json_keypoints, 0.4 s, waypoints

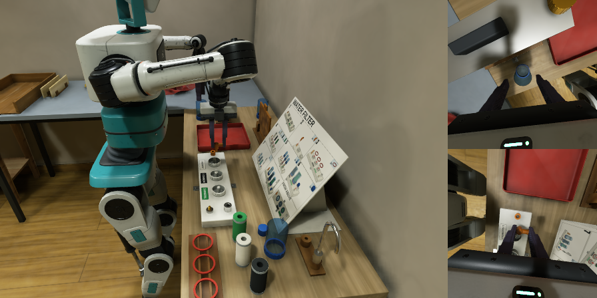R 325 -2 97, 0 4 -100, 100 3 0, 32. L 267 438 131, 0 0 -100, -24 -97 0, 76. Base. Camera 260 -941 648, 8 85 -52, 100 -9 0
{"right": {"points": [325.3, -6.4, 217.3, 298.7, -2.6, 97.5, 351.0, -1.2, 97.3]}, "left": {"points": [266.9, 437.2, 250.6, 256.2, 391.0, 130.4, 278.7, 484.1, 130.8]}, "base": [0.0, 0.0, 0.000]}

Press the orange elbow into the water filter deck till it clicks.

{"right": {"points": [312.4, 20.6, 205.0, 291.7, 25.5, 85.1, 332.7, 26.5, 85.1]}, "left": {"points": [266.7, 437.2, 250.6, 256.0, 390.8, 130.5, 278.6, 483.9, 130.7]}}
